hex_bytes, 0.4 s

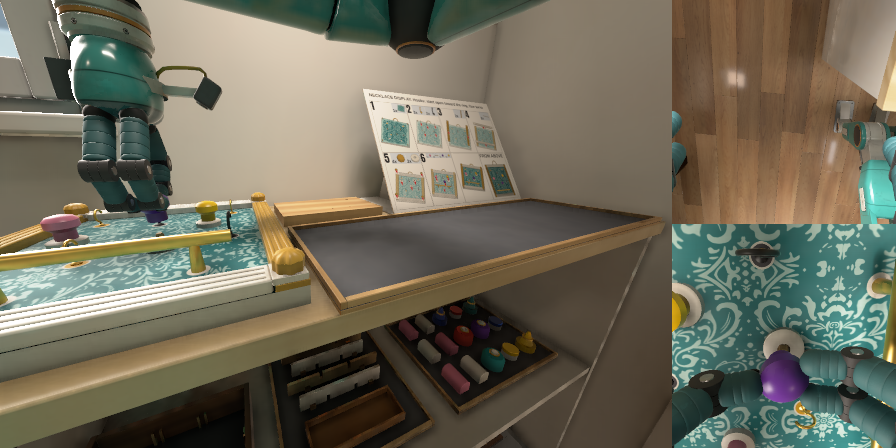R -199 56 238, 0 100 0, 39 0 -92, 20, tips 0 -20 129, 12 17 131, -12 17 131. L -457 -34 -27, -6 100 -4, 91 8 41, 126, tips 0 75 145, 12 -74 147, -12 -74 147. Base. Head -23 17. Camera 920, 0 30 96, 100 0 0

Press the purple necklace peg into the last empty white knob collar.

7FA8078596F07AF800F568008427E38007CA7DA8007CB7E5800800800800800800003800800800800800800800800800800800800800800
